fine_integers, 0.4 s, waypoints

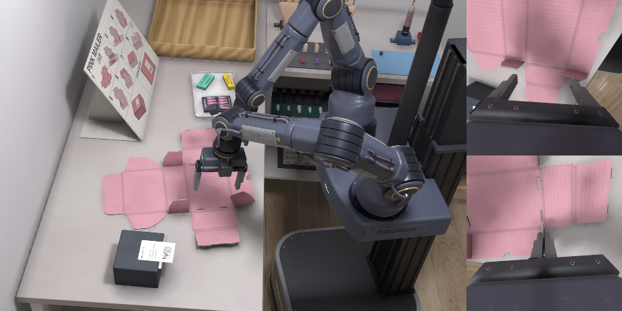R 442 -89 52, 21 0 -98, 1 -100 0, 2. L 506 95 109, 12 -1 -99, -99 -4 -12, 103. Base. Camera 705 1253 1393, -14 -69 -71, -99 15 5
44185,-8872,5190,31244,152,3248,203,50640,9504,10858,-22078,21140,-1451,10326,0,0,0

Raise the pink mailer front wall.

45657,-8951,5171,31418,173,-1421,45,51014,9462,10839,-21618,21410,-1476,10326,-9,-3,-3
